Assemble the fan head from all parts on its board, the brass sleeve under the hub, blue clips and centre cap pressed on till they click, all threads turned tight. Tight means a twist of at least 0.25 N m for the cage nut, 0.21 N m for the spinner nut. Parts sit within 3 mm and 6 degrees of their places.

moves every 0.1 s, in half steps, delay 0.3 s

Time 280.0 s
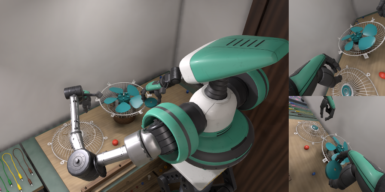C542 R516734501500600500410500545060t515509625i524584625m506584625r490542556l478542550e612725497 L437732481500600500499500400013t516467624i524439626m506439625r490459566l479460559e458698377

R415500551501506501500
R418502551501506501500
R425502547
R446510534501504504500e466474514
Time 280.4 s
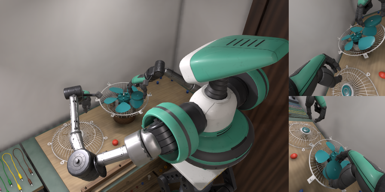C542 R498733512501600499412501548060t515509625i524584625m506584625r490542556l478542550e595722500 L437732481500600500499500400013t516467624i524439626m506439625r490459566l479460559e458698377

R470518521e492478520
R492516511e504490513
R500506503
hold
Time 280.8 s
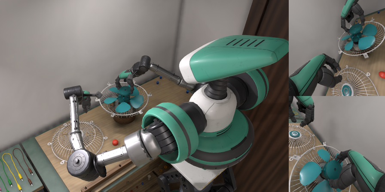C542 R482734521501600499413501550060t515509625i524584625m506584625r490542556l478542550e582716502 L437732481500600500499500400013t516467624i524439626m506439625r490459566l479460559e458698377

R500502500
hold
R501504501
R503508503497500500500
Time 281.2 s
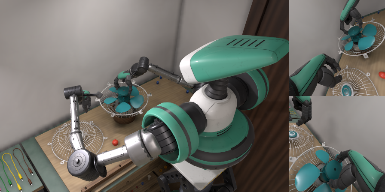C542 R481736522500600500414500551060t515509625i524584625m506584625r490542556l478542550e582714504 L438732481500600500499500400013t516467624i524439626m506439625r490459566l479460559e458698377

R503510503496500501500
R501510504
R500510503499500501500
R501510501
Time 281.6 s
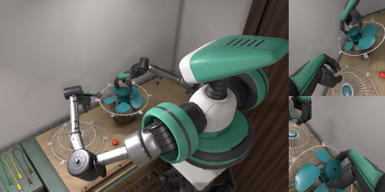C542 R481737522500600499414500551060t515509625i524584625m506584625r490542556l478542550e583715504 L437732481500600500499500400013t516467624i524439626m506439625r490459566l479460559e458698377

R500510500
R500510500
R501510499
R501510499
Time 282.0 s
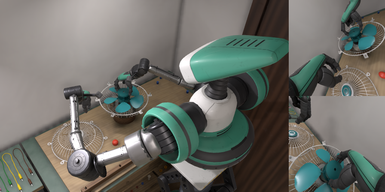C542 R481739523499600498414500551060t515509625i524584625m506584625r490542556l478542550e584716503 L437732481500600500499500400013t516467624i524439626m506439625r490459566l479460559e458698377

R500510500
R500510500
R500510500
R500510500
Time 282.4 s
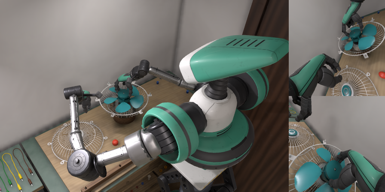C542 R481742523499600498414500551060t515509625i524584625m506584625r490542556l478542550e584716503 L437732481500600500499500400013t516467624i524439626m506439625r490459566l479460559e458698377

R500510500t503522497r500501500
R500510500
R501510499
R501510499
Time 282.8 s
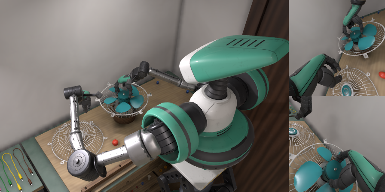C542 R481744523499600498414500551060t515509625i524584625m506584625r490542556l478542550e585717502 L437732481500600500499500400013t516467624i524439626m506439625r490459566l479460559e458698377

hold
R500500500t501522498
R500498500
hold
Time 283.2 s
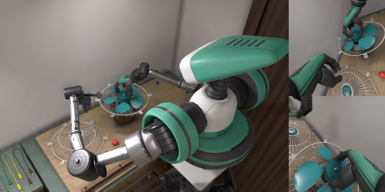C542 R481745523498600498414500551061t516508624i524584625m506584625r490543556l478542550e585717502 L438732481500600500499500400013t516467624i524439626m506439625r490459566l479460559e458698377

hold
hold
hold
R500504500
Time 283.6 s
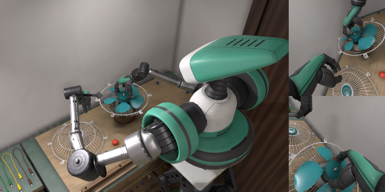C542 R481745523499600498414500551061t516508624i524584625m506584625r490543556l478542550e585717502 L437732481500600500499500400013t516467624i524439626m506439625r490459566l479460559e458698377

hold
R501504499499504499500
R501504501499510499500
R501504501500514500500t500522498
R500504500500518500500
R501504499500520500500
R501504499500518500500e496496501
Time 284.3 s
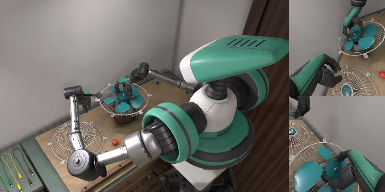C542 R481745523499600497416500555061t516508624i524584625m506584625r490543556l478542550e584717501 L437732481500600500499500400013t516467624i524439626m506439625r490459566l479460559e458698377

R500504500500514500500
R501504501499510499500e499490510
R501504499499506499500
hold
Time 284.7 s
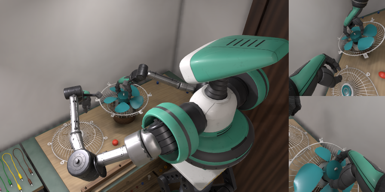C542 R481745523498600498424500565061t514508624i524584625m506584625r490543556l478542550e583718501 L437732481500600500499500400013t516467624i524439626m506439625r490459566l479460559e458698377

hold
R500500500500500500500
hold
hold
hold
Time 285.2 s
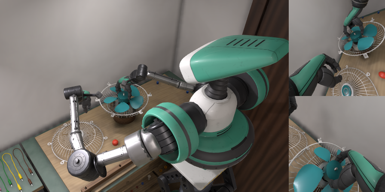C542 R481745523498600498426500568061t514508624i524584625m506584625r490543556l478542550e583716502 L437732481500600500499500400013t516467624i524439626m506439625r490459566l479460559e458698377

R500500500
Rt503522498i499489499m500491499
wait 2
Rt502521498 Li500499500
R500502500t501510500i499495500m500496500 L507508499500494500500t499506500i500494500m500494500
R500504500t499500500i500501500m500501500 L516518496500486500500t499512500i500488500m500489500
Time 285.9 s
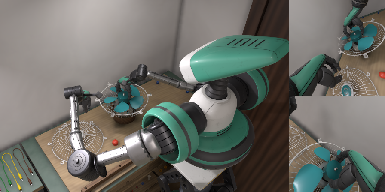C542 R481745523498600498426500568061t515508624i524584625m506584625r490543556l478542550e583716502 L437732481500600500499500400013t516467624i524439626m506439625r490459566l479460559e458698377

Rt500499500 L523528492500476500500t500515500i500486500m500486500
Rt500499500i500502500m500502500 L528534492500470500500
Rt500499500i500502500m500502500 L533540490500468500500
Rt500497500i500503500m500503500 L534542492500468500500t500502500
